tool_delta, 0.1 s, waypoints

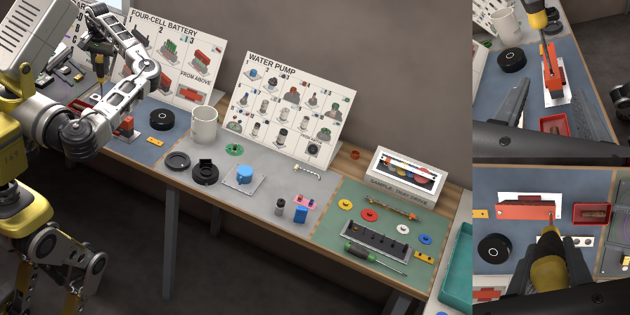R -337 1137 1657, 0 100 0, -97 0 23, 29. L -432 1215 1703, 79 42 -44, -59 37 -72, 50. Base. Camera 1381, 7 67 74, 99 -11 0

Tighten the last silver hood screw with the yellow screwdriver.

R501501503500500475471 L500500500500499500500 B500500500
